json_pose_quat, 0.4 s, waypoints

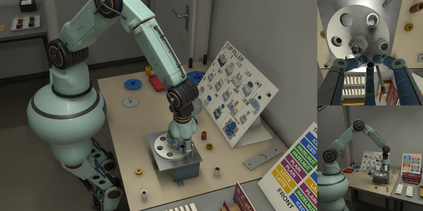R 314 -419 932, 6 6 -100, 89 -46 2, 16, tips 0 -16 146, 14 8 146, -14 8 146. Base. Camera 25 -1126 1727, 22 75 -62, 96 -29 -2
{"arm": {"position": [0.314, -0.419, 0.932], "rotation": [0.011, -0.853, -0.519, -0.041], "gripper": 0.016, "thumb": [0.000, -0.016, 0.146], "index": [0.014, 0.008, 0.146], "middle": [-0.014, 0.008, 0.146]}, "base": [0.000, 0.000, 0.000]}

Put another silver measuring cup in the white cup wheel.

{"arm": {"position": [0.314, -0.419, 0.931], "rotation": [0.009, -0.853, -0.521, -0.040], "gripper": 0.024, "thumb": [0.000, -0.021, 0.146], "index": [0.018, 0.010, 0.146], "middle": [-0.018, 0.010, 0.146]}}
